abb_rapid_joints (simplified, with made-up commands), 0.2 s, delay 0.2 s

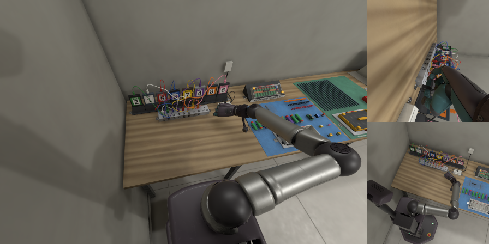R joints 83 82 68 92 -16 32 -144, 580 -203 70, 75 -4 -66, 7 100 2, 0, tips 19 35 106, 22 56 108, 7 45 63, -11 43 56, -22 43 50. Torso joints 686. Base. Camera 15 137 765, 60 -12 -79, -19 -98 0
MoveAbsJ [82.8,82.3,68.0,92.3,-16.2,32.3,-144.0], v10, fine, tool0;
g_MoveTo 0.5;
Set_thumb [18.7,34.8,106.3];
Set_index [21.8,55.8,107.9];
Set_middle [6.8,44.8,62.5];
Set_ring [-10.5,43.3,56.0];
Set_little [-22.2,42.5,50.3];
Set_torso [686.3];
Set_base [0.0,0.0,0.0];

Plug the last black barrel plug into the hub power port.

MoveAbsJ [78.1,92.1,75.1,83.5,-19.4,44.3,-159.6], v200, fine, tool0;
g_MoveTo 0.0;
Set_thumb [19.2,45.0,100.6];
Set_index [20.6,45.9,102.4];
Set_middle [6.9,45.0,62.3];
Set_ring [-10.7,43.3,56.1];
Set_little [-21.5,41.7,51.0];
